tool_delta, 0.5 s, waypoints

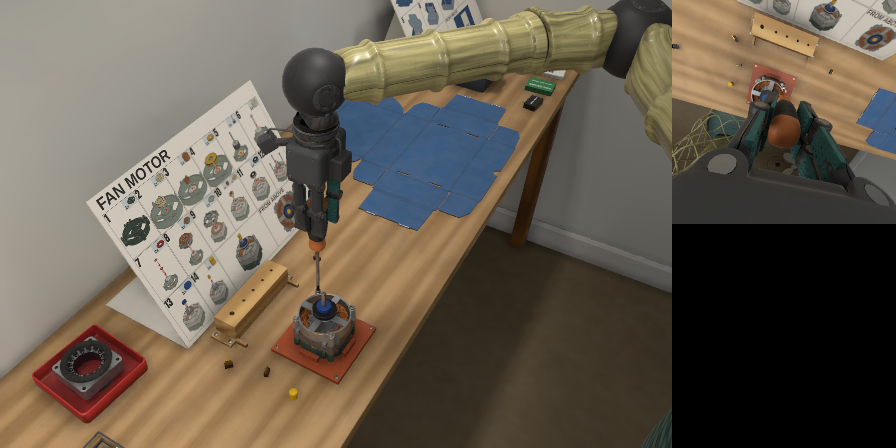R -26 672 752, -1 100 1, 49 0 87, 27. Camera 921, 0 68 74, 100 0 0

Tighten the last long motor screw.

R501501502499499614473
